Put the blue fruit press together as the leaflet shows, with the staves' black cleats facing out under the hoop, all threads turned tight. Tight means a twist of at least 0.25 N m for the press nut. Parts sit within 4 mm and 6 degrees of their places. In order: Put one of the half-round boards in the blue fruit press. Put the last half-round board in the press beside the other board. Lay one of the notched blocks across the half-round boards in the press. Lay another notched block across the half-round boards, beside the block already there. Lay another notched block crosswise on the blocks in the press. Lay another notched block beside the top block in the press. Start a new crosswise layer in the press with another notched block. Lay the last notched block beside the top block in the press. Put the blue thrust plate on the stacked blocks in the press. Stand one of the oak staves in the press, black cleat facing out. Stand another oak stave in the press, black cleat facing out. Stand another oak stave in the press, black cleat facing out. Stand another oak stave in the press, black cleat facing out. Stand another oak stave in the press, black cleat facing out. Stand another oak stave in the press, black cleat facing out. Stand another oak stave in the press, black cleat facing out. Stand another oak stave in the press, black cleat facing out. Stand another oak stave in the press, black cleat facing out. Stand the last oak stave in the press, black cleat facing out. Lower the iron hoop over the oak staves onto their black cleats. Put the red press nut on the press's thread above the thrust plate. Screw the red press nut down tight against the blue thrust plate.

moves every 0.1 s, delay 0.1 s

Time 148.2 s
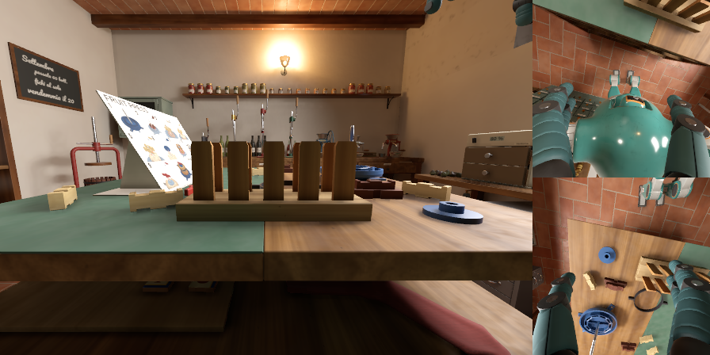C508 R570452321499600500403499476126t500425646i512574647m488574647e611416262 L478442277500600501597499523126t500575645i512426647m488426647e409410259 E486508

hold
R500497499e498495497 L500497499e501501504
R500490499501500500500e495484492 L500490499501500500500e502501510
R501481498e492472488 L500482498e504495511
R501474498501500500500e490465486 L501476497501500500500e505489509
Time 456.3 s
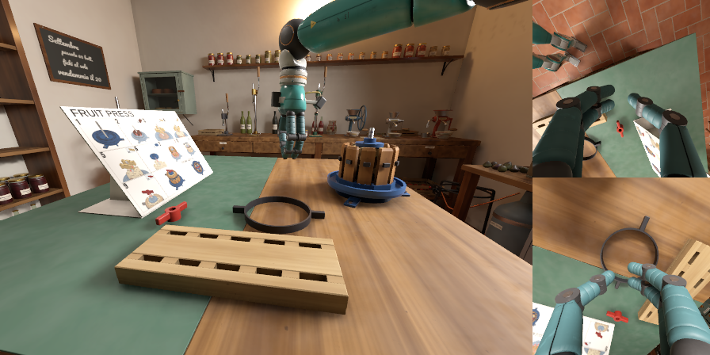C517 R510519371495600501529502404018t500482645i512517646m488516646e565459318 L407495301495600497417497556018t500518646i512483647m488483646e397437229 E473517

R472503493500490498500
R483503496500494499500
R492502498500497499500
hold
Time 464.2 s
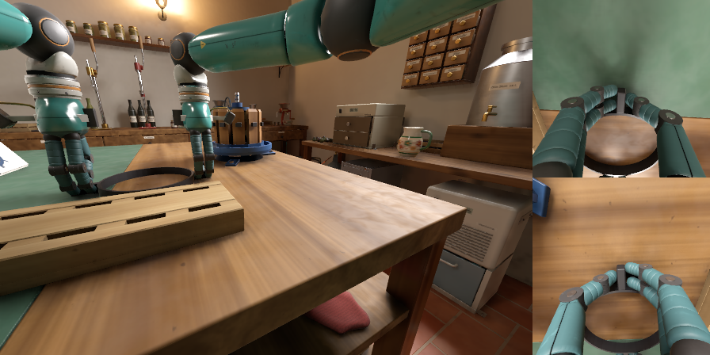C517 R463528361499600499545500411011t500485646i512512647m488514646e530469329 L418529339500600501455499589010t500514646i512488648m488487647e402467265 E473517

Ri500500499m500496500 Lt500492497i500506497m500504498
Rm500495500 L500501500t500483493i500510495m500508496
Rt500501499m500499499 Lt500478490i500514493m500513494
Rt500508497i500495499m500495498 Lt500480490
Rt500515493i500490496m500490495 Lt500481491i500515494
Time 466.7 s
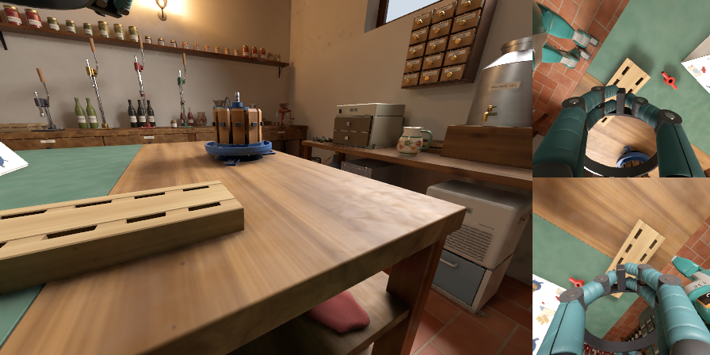C517 R454465320501600501588500453007t500488645i512511646m488511647e526429318 L430468275500600503412498548006t500512645i512488647m488488646e380434224 E473517

Re501499499
R499500500
Li500516492
hold
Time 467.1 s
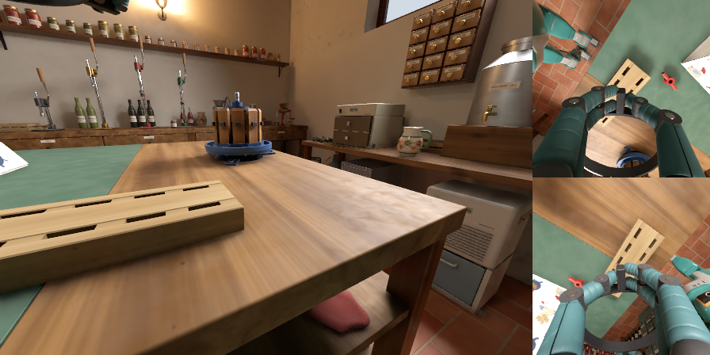C517 R454465319501600500588500453007t500488645i512511646m488511647e526427316 L430467275500600502412499548006t500512645i512488647m488488646e380433224 E473517

hold
hold
B500498498
B500495494
B501492488
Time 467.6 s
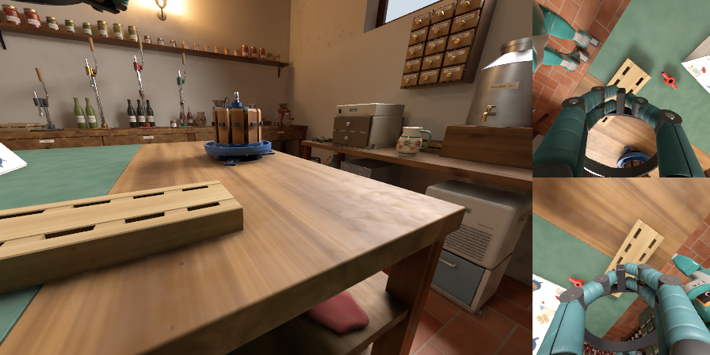C517 R454465319501600500588499453007t500488645i512511646m488511647e526427317 L430467275500600502412499548006t500512645i512488647m488488646e380433223 E473517

B501488483
B501485479
B501482475
Rt500516493i500486494m500485493 B501479471
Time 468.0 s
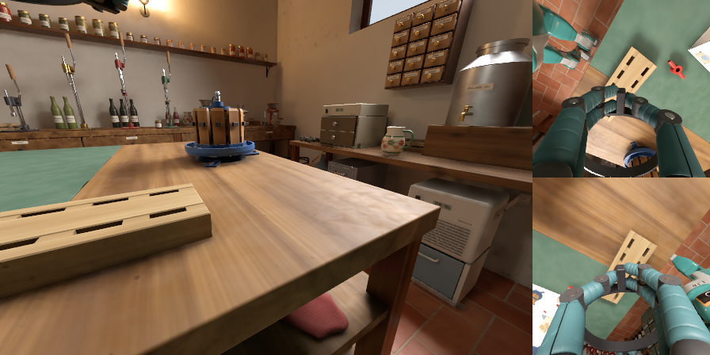C517 R454465319501600500588499453007t500488645i512511646m488511647e524427316 L430467275500600502412499548006t500512645i512488647m488488646e379433222 E473517

B501476467
B501473463
B501471460
B501469456
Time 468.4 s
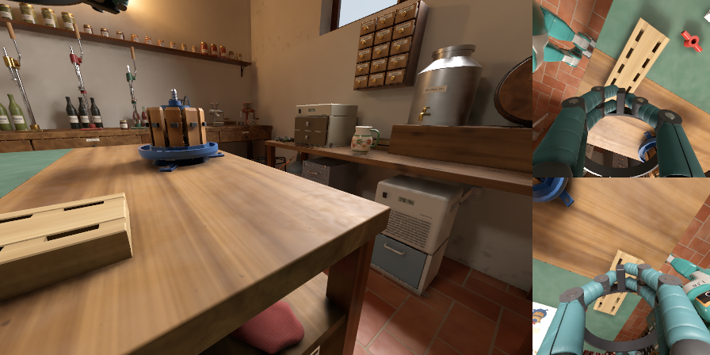C517 R454465319501600500588500453007t500487645i512511646m488511646e523427316 L430467275500600502412499548006t500512645i512488647m488488646e378433221 E473517

B501468454
B501465451
B501464450
B501463448
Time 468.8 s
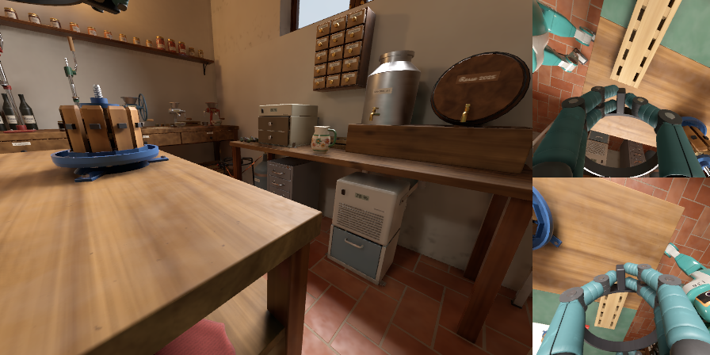C517 R454465319501600500588500453007t500487645i512511646m488511646e522427316 L430467275500600502412499548006t500512645i512488647m488488646e378433220 E473517

R500501500 B501462447
B501461446
B501461445
B501461445
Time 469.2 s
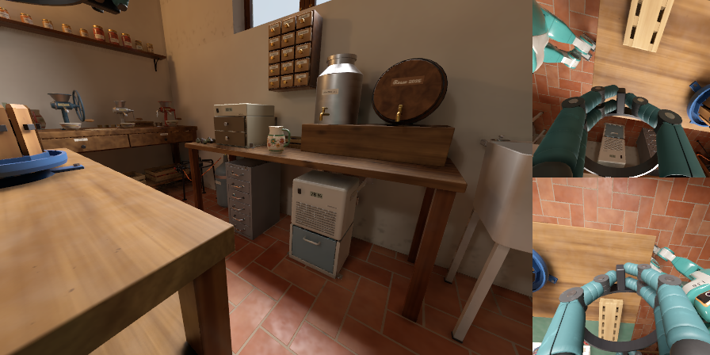C517 R454465319501600500588500453007t500487645i512511646m488511646e526427316 L430467275500600502412499548006t500512645i512488647m488488646e380433223 E473517

B501461446
B501462447
B501463448
B501464450
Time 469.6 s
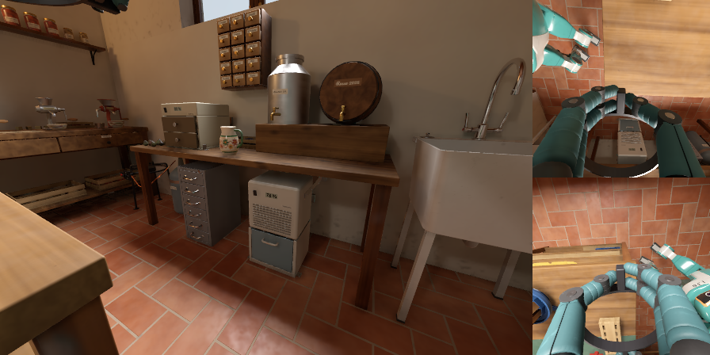C517 R454465319501600500588500453007t500487645i512511646m488511646e522427316 L430467275500600502412499548006t500512645i512488647m488488646e378433220 E473517

B501466452
B501468455
B502470457
B502472460
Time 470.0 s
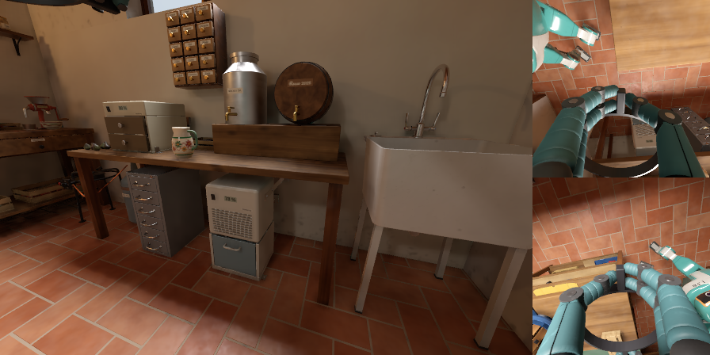C517 R454465319501600500588500453007t500487645i512511646m488511646e523427316 L430467275500600502412499548006t500512645i512488647m488488646e378433221 E473517

B501474464
B501477468
B501480472
B501483476
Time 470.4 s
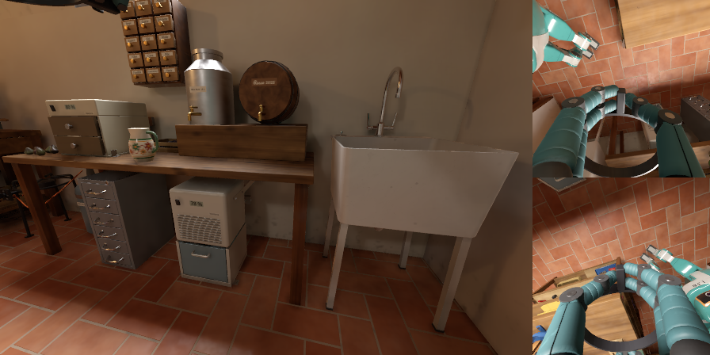C517 R454465319500600500588500453007t500487645i512511646m488511646e524427316 L430467275500600502412499548006t500512645i512488647m488488646e378433222 E473517

B501486481
B501490486
B500493490
B500496495
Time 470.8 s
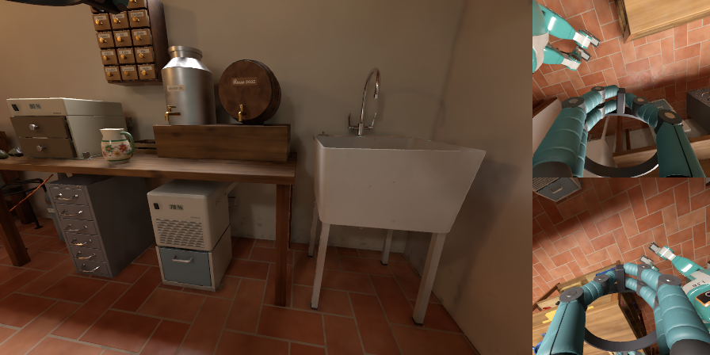C517 R454465319500600500588500453007t500487645i512511646m488511646e525427316 L430467275500600502412499548006t500512645i512488647m488488646e379433223 E473517

hold
hold
hold
hold
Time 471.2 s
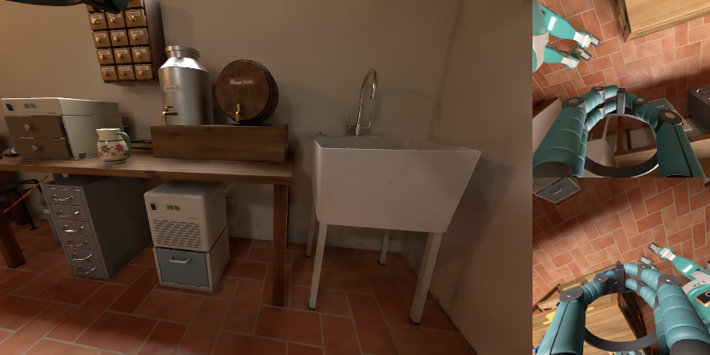C517 R454465319501600500588500453007t500487645i512511646m488511646e526427317 L430467275500600502412499548006t500512645i512488647m488488646e380433224 E473517

hold
R500499500500500500500 L500499500500500500500
B502499503
B506497507
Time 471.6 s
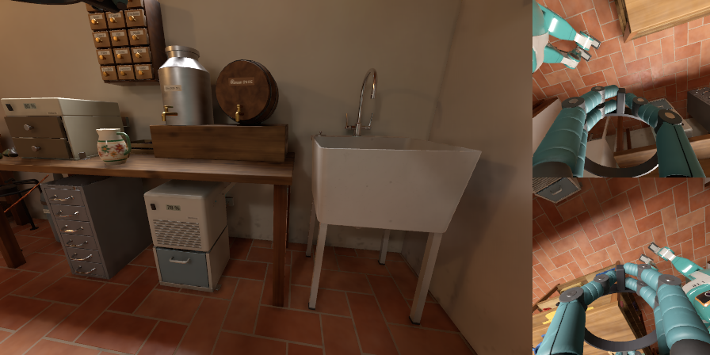C517 R454465319501600500588500453007t500487645i512511646m488511646e526427316 L430467275500600502412499548006t500512645i512488647m488488646e380433223 E473517

B511495512
B515493518
R500501502 B519491523
B524489528
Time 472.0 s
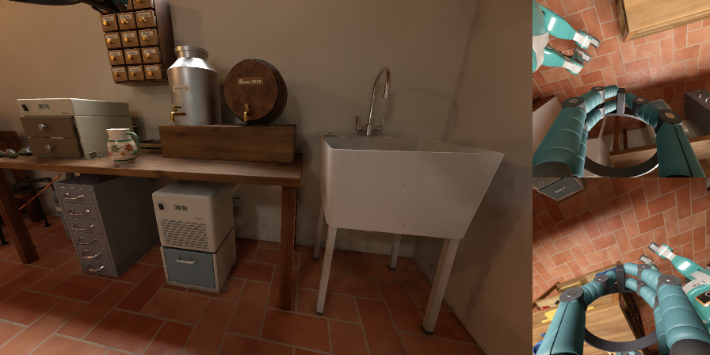C517 R454465319501600500588500453007t500487645i512511646m488511646e527427315 L430467275500600502412499548006t500512645i512488647m488488646e380433223 E473517

B528487533
B532486538
B536484542
B540483546
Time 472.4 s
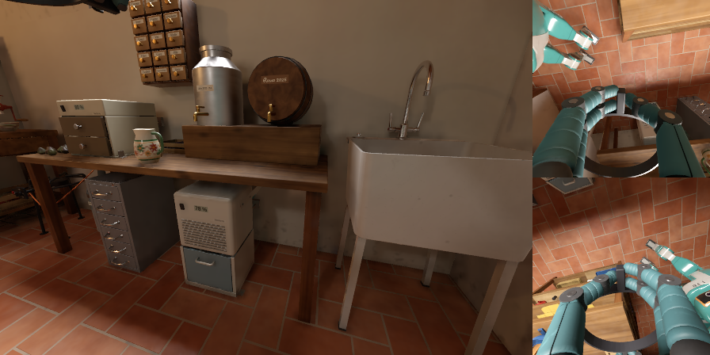C517 R454465319501600501588500453007t500487645i512511646m488511646e527427314 L430467275500600503412499548006t500512645i512488647m488488646e380434224 E473517

B543482550
B546480555
B550478559
Rt500515493i500485493m500485493 B553478562
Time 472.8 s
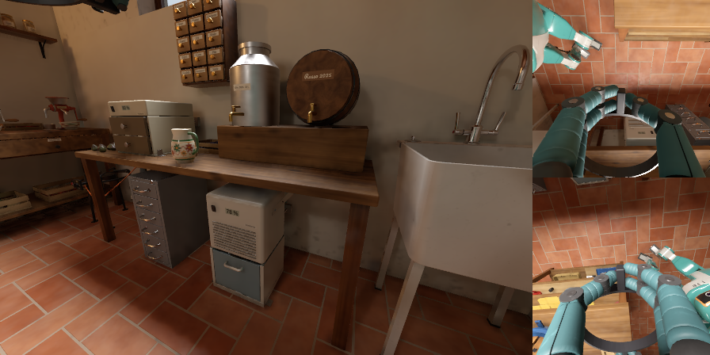C517 R454465319501600500588500453007t500487645i512511646m488511646e528427313 L430467275500600503412499548006t500512645i512488647m488488646e380434224 E473517

B555477565
B557476567
B560475570
B563474573
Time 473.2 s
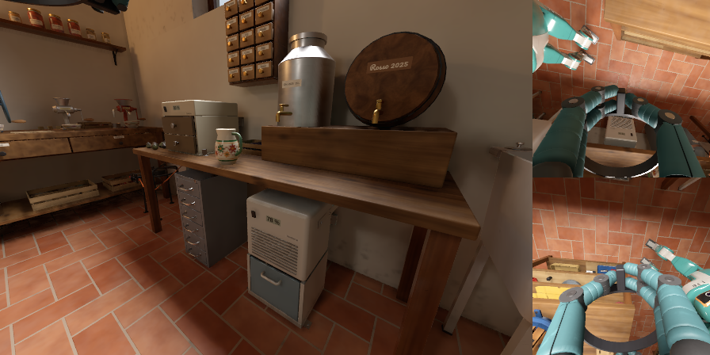C517 R454465319501600500588500453007t500487645i512511646m488511646e529427313 L430467275500600503412499548006t500512645i512488647m488488646e380434224 E473517

B564474574
B567473577
B568473579
B569473580
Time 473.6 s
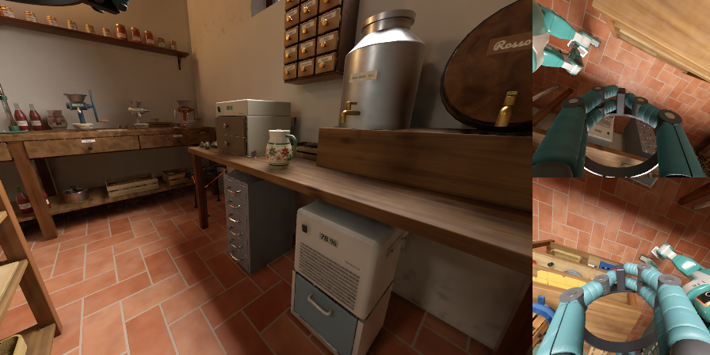C517 R454465319501600500588500453007t500487645i512511646m488511646e529427312 L430467275500600503412499548006t500512645i512488647m488488646e380434224 E473517

B568473580
B569472581
B569472580
B569472579
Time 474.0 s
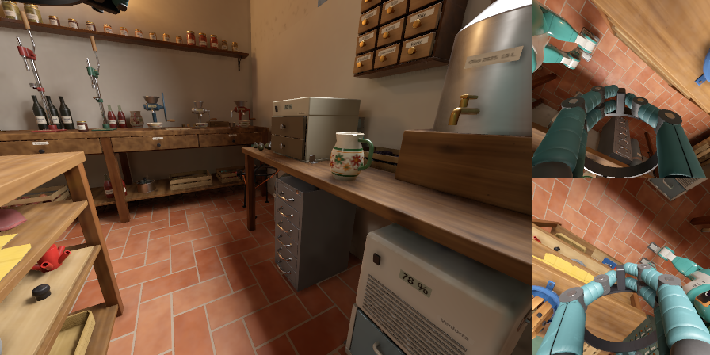C517 R454465319501600500588499453007t500487645i512511646m488511646e526427316 L430467275500600502412499548006t500512645i512488647m488488646e379433223 E473517

B569473580
B567473578
L499500499 B566473577
B564474575
